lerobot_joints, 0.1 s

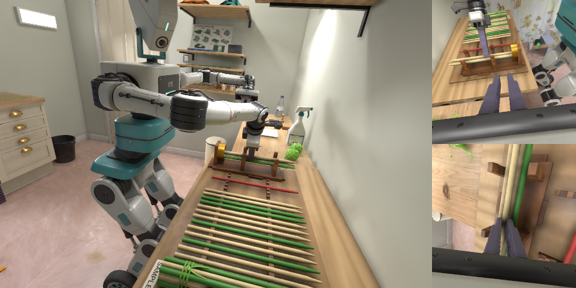R joints 90 23 -96 84 -74 57 -124, 514 36 92, 3 50 -86, 0 -86 -50, 11. L joints 104 75 -104 87 -32 81 -84, 441 282 217, -2 -82 -58, -100 3 0, 16. Torso joints 304. Base. Camera 495 -810 467, -16 91 -38, 98 20 8
{"right_j1.pos": 90.1, "right_j2.pos": 23.0, "right_j3.pos": -96.2, "right_j4.pos": 83.5, "right_j5.pos": -73.7, "right_j6.pos": 57.3, "right_j7.pos": -124.4, "right_grip.pos": 9, "left_j1.pos": 103.6, "left_j2.pos": 74.8, "left_j3.pos": -103.7, "left_j4.pos": 87.1, "left_j5.pos": -32.0, "left_j6.pos": 81.3, "left_j7.pos": -84.2, "left_grip.pos": 13, "t1.pos": 304.4, "forward.pos": 0.0, "left.pos": 0.0, "turn_left.pos": 0.0}

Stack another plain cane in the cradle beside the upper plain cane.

{"right_j1.pos": 90.1, "right_j2.pos": 23.0, "right_j3.pos": -96.2, "right_j4.pos": 83.6, "right_j5.pos": -73.7, "right_j6.pos": 57.4, "right_j7.pos": -124.4, "right_grip.pos": 20, "left_j1.pos": 103.6, "left_j2.pos": 74.7, "left_j3.pos": -103.7, "left_j4.pos": 87.1, "left_j5.pos": -32.1, "left_j6.pos": 81.3, "left_j7.pos": -84.2, "left_grip.pos": 13, "t1.pos": 304.4, "forward.pos": -0.1, "left.pos": 0.0, "turn_left.pos": 0.0}
